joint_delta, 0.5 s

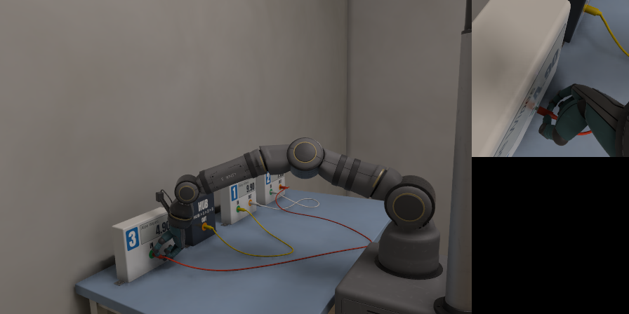R joints -6 63 36 53 142 -54 -34, 640 258 39, 40 66 -63, -5 -67 -74, 1, tips 15 28 90, 17 47 92, 5 38 54. Torso joints 537. Base. Camera -89 924 489, 56 -81 -18, -83 -56 -5

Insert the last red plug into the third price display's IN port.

R469557504375510431474499t504518490i502483489m500500499 B500500500
